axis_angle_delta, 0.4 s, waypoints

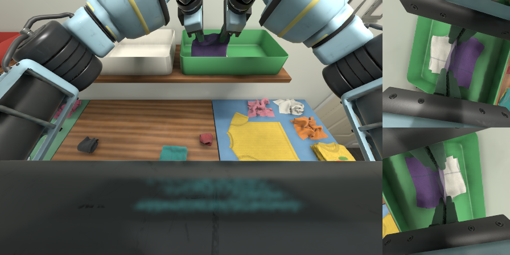R 622 -112 1246, 54 12 -83, 84 0 54, 3. L 622 -34 1248, 52 -28 -81, -84 -1 -54, 3. Base. Head 0 54. Camera 82 0 1433, 58 0 -81, 0 -100 0

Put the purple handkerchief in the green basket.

right position: 2.8 0.0 -1.7; rotation: 0.53 0.82 0.23 2.1; gripper: 0.5
left position: 2.8 0.1 -1.6; rotation: 0.47 0.78 0.41 1.8; gripper: 0.0
base: 0.0 0.0 0.0
